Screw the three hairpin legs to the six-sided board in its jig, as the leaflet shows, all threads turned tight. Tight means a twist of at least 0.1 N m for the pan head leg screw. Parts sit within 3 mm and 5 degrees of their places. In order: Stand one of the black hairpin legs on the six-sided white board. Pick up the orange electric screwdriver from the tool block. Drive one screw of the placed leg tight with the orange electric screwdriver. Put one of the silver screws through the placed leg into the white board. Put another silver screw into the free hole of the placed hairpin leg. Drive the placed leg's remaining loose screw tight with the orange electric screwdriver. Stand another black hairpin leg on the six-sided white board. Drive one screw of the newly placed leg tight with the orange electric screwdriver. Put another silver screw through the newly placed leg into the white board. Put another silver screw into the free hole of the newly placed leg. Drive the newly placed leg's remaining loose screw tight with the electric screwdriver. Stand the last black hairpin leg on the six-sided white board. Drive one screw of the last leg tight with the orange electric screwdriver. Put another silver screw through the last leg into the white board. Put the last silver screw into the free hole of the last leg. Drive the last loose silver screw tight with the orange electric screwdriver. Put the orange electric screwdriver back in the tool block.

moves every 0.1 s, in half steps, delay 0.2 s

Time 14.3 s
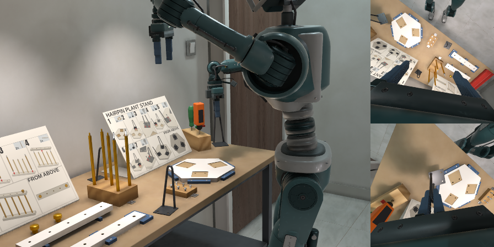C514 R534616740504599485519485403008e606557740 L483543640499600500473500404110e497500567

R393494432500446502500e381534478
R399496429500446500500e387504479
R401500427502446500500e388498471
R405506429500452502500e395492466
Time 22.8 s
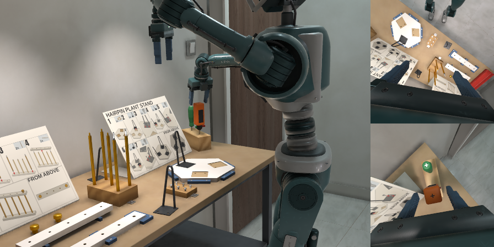C514 R517610784488595528591500541068e593553742 L483543640499600500473500404110e497500567

R502550500
R500538500
R500524500
R500514500
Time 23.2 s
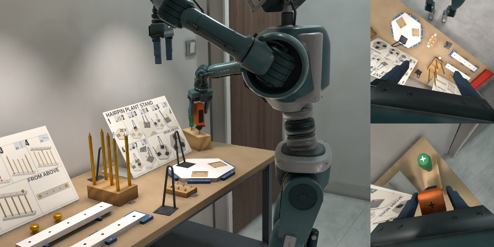C514 R517623784488595528591499541068e591557741 L483543640499600500473500404110e497500567

hold
R500502500
R500500500500500500460
R500500500500500500460
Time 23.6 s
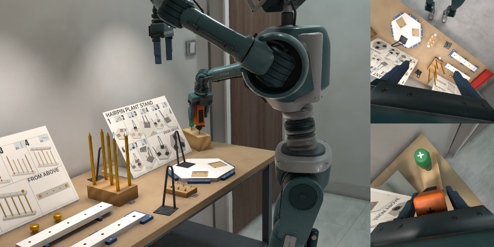C514 R517626784488595528591500541068e591559740 L483543640499600500473500404110e497500567

R500500500500500500460
R500500498500500500460
R500500498500500500460
R500500500500500500490
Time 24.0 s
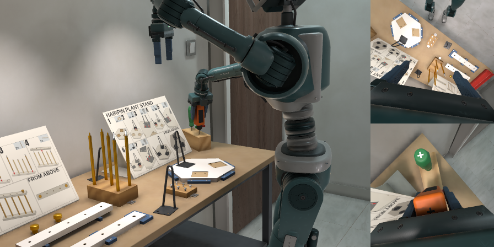C514 R517626784488595528591500541049e591559740 L483543640499600500473500404110e497500567

R500500500500500500490
R500500500500500500490
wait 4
R500478500
R500454502
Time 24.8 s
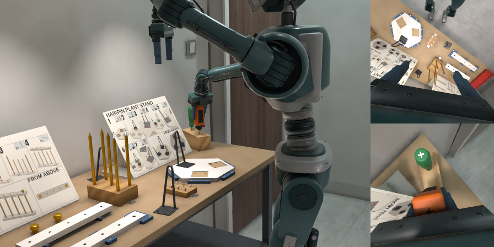C514 R517626784488595528591500541042e591559740 L483543640499600500473500404110e497500567

R500420502
R500402496
R494408464502496500500
R489432429502488500500
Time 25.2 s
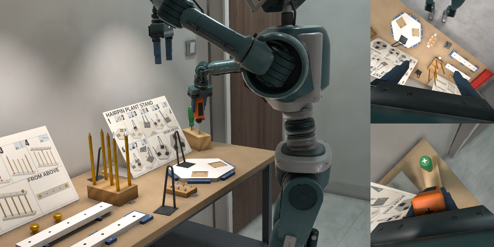C514 R517615784488595528591500541042e592556741 L483543640500600500473500404110e497500567

R484464401500478500500
R480490384498470500500
R479508378500466500500
R481512375500464500500
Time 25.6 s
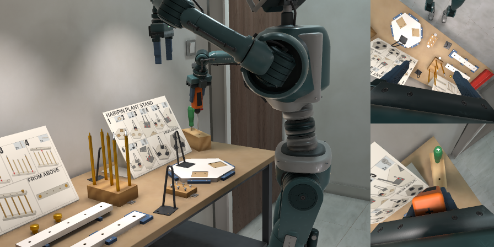C514 R514603767484595527585499552042e596551742 L483543640500600500473500404110e497500567

R481514375498464500500
R479514376498464500500
R479512378498464500500
R479512376500464500500
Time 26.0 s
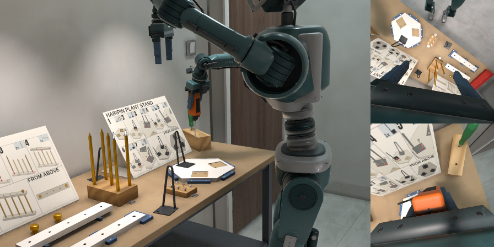C514 R510606741478595522569499573042e595552742 L483543640500600500473500404110e497500567

R481512375500464500500
R481512375500464500500
R481510377498464500500
R481510377498466500500
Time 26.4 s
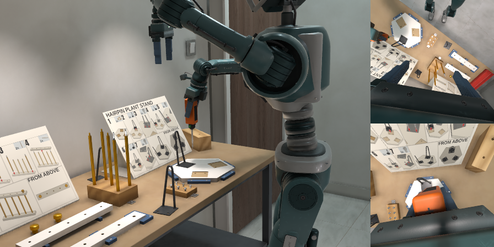C514 R505609714473595515547499588042e587559740 L483543640499600500473500404110e497500567

R483510387500472502500
R486510399500480502500
R489506425498490500500
R492502451498496500500
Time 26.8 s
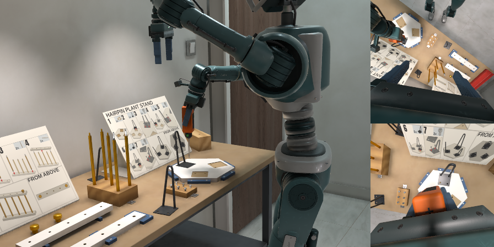C514 R501612688470595509525499597042e573567735 L483543640499600500473500404110e497500567

R497500476
hold
hold
hold
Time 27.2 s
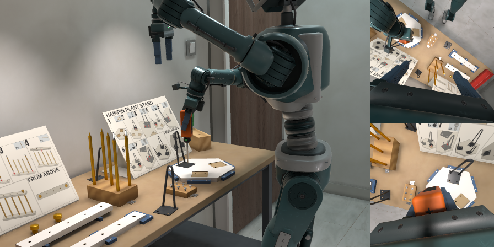C514 R500613679470595507522500598042e565572730 L483543640499600500473500404110e497500567

B500500494
B500501485
B500503473
B500504462
B500504453
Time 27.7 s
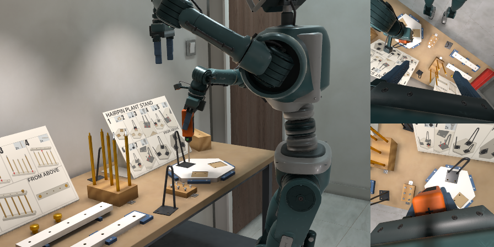C514 R502613682470595508525500597042e568572731 L484543643500600500470500405110e496500568

B500504444
B499505436
B499506430
B500507426
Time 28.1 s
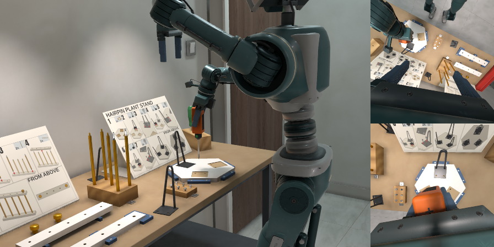C514 R514613693472595512539500592042e584572731 L490543656500600500456500410110e491500580

R500498498 B500507424
B500507422
B500507422
B500507424
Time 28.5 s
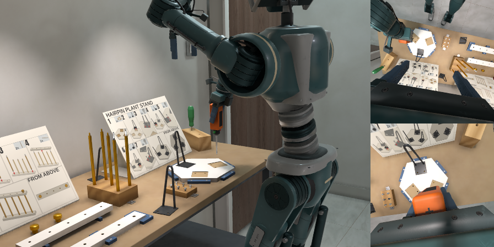C514 R534613705475595518559500581042e611572726 L503543675500600500437500423110e487500600

B500506427
B500505432
B500505439
B500505447
